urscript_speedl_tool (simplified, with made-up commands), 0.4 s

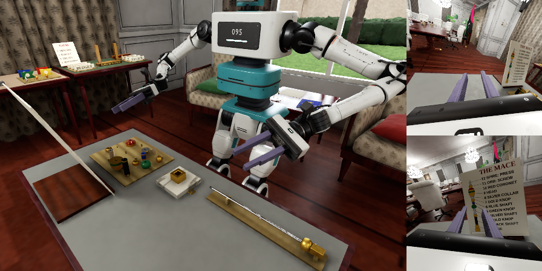R -330 327 828, -49 14 -86, -78 37 51, 45. L 100 340 498, -89 22 -41, -46 -40 79, 40. Camera 604, -1 48 88, 100 1 0

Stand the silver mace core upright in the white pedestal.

right: speedl(in_tool([-0.171, 0.026, 0.078, -0.46, -0.53, -0.21]), a=5)
right: rq_move(164)
left: speedl(in_tool([-0.073, -0.132, 0.004, 0.52, 0.04, -0.46]), a=5)
left: rq_move(175)
